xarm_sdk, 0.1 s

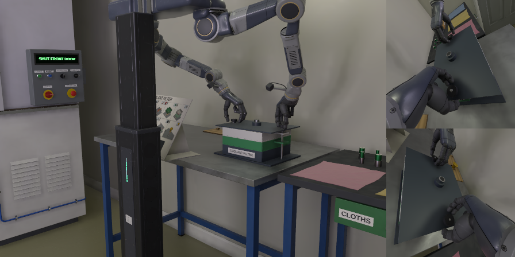R 403 -323 1020, 1 0 -100, 60 80 0, 45, tips 15 17 124, 24 77 125, 6 76 125, -10 40 66, -22 39 59. L 399 -52 1016, 0 0 -100, -36 93 0, 46, tips 15 -16 124, 24 -77 125, 6 -77 125, -10 -40 66, -22 -39 59. Base. Camera -881 -1180 1270, 66 73 -17, 74 -67 -1
right.set_servo_cartesian([403.5, -323.1, 1019.9, 179.9, 0.3, 142.9])
right.set_gripper_position(398)
right.move_thumb(14.9, 16.5, 124.0)
right.move_index(24.0, 76.5, 125.1)
right.move_middle(6.1, 76.4, 125.0)
right.move_ring(-10.0, 40.0, 66.0)
right.move_little(-21.7, 38.9, 59.2)
left.set_servo_cartesian([398.9, -52.2, 1016.2, 179.9, -0.3, -159.2])
left.set_gripper_position(407)
left.move_thumb(14.8, -16.3, 124.2)
left.move_index(23.9, -77.5, 125.2)
left.move_middle(6.5, -77.0, 125.2)
left.move_ring(-9.8, -40.2, 65.6)
left.move_little(-21.6, -38.8, 59.3)
base.move(0.0, 0.0, 0.0)

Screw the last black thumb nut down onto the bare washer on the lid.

right.set_servo_cartesian([403.9, -322.0, 1020.0, 179.9, 0.3, 159.4])
right.set_gripper_position(399)
right.move_thumb(14.9, 16.0, 124.0)
right.move_index(24.1, 77.5, 125.1)
right.move_middle(6.1, 77.0, 124.9)
right.move_ring(-10.1, 40.0, 66.1)
right.move_little(-21.5, 38.9, 59.2)
left.set_servo_cartesian([399.1, -52.1, 1015.9, 179.9, -0.3, -159.2])
left.set_gripper_position(406)
left.move_thumb(14.9, -16.0, 124.2)
left.move_index(23.6, -77.6, 125.4)
left.move_middle(6.5, -77.5, 125.2)
left.move_ring(-9.8, -40.1, 65.5)
left.move_little(-21.4, -38.9, 59.3)
